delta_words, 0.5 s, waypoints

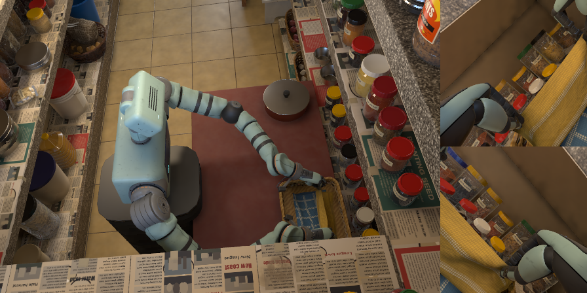R 245 1372 432, 43 90 2, 90 -43 5, 0, tips 13 28 105, 15 40 104, 4 38 105. L 237 1371 629, 42 90 -9, -88 43 19, 0, tips 8 -36 104, 15 -35 103, 1 -44 107. Base. Camera 2270, -9 85 52, 99 11 0

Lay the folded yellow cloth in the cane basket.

R left 62 down 51 near 4 tipleft 6t502521492i502490495m500493496 L left 62 down 52 near 3 tipaway 1 tipleft 6t506482493i501507497m502510495 B500500500
